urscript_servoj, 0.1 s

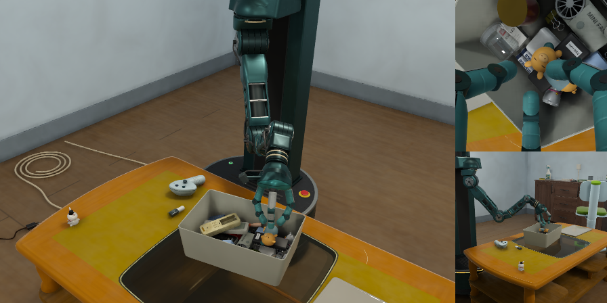R joints -47 31 98 -17 -70 -162, 510 390 121, 32 21 -92, -83 -40 -38, 33, tips 0 -25 152, 23 13 152, -20 11 152. Torso joints 256. Camera 1376 888 905, -69 -52 -50, -61 79 2
servoj([-0.8134, 0.5496, 1.7140, -0.3034, -1.2142, -2.8314])
rq_move(199)
set_thumb([0.000, -0.025, 0.152])
set_index([0.023, 0.013, 0.152])
set_middle([-0.020, 0.011, 0.152])
set_torso([0.256])

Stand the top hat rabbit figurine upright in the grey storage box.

servoj([-0.8134, 0.5808, 1.7304, -0.2986, -1.2616, -2.8469])
rq_move(193)
set_thumb([0.000, -0.026, 0.152])
set_index([0.023, 0.013, 0.153])
set_middle([-0.023, 0.013, 0.152])
